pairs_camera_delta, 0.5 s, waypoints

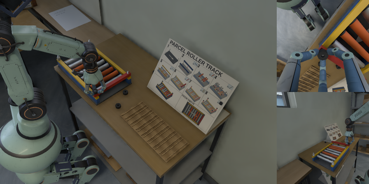R -217 -5 1360, 0 66 75, 64 -58 51, 23, tips 0 -20 146, 18 10 146, -15 9 145. Base. Camera 1108, 0 -66 -75

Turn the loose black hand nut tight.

position x=-2 y=+1 z=-2 rotation rx=+0.2 ry=+44.6 rz=+50.6 grip=-15 thumb thumb_x=+0 thumb_y=+13 thumb_z=-6 index index_x=-17 index_y=-9 index_z=-9 middle middle_x=+13 middle_y=-7 middle_z=-7 | base forward=+0 left=+0 turn_left=+0.0
